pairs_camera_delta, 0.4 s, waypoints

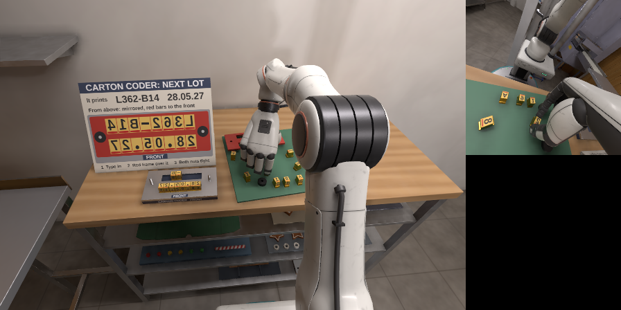R 107 47 757, 2 70 71, -28 69 -67, 10, tips 29 36 178, 29 72 175, 9 62 105, -14 57 94, -31 56 87. Base. Camera 593, 0 -73 -68

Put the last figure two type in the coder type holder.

position x=-7 y=-29 z=-27 rotation rx=+0.4 ry=-3.3 rz=-3.0 grip=-10 thumb thumb_x=+2 thumb_y=+14 thumb_z=-3 index index_x=-1 index_y=-13 index_z=-6 middle middle_x=+0 middle_y=-1 middle_z=+0 ring ring_x=+0 ring_y=+0 ring_z=+0 little little_x=+0 little_y=+0 little_z=+0 | base forward=+0 left=+0 turn_left=+0.0
